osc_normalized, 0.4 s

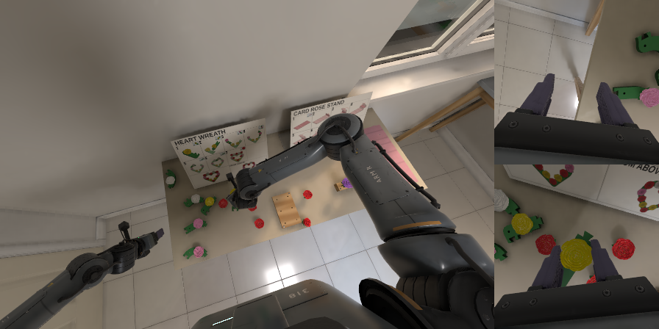R 382 -7 113, 33 16 -93, 45 -90 1, 43. L 308 380 107, 30 1 -95, 5 -100 0, 66. Base. Camera 214 -16 892, 35 -10 -93, -28 -96 0

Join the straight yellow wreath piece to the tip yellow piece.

[-0.098, 0.190, 0.002, -0.001, 0.009, 0.441, 0.28, 0.000, 0.000, 0.000, 0.000, 0.000, 0.000, -0.40, 0.000, 0.000, 0.000]
